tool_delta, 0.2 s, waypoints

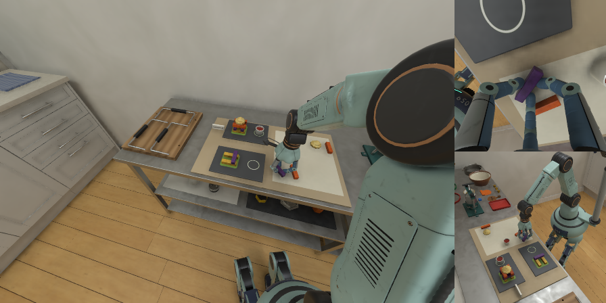R 231 544 382, 0 100 0, 89 0 45, 23, tips 0 -20 146, 17 11 145, -16 10 145. Base. Camera 581, 0 75 66, 100 0 0

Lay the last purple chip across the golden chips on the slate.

R511487475500500505485t500504499i498498500m503497499
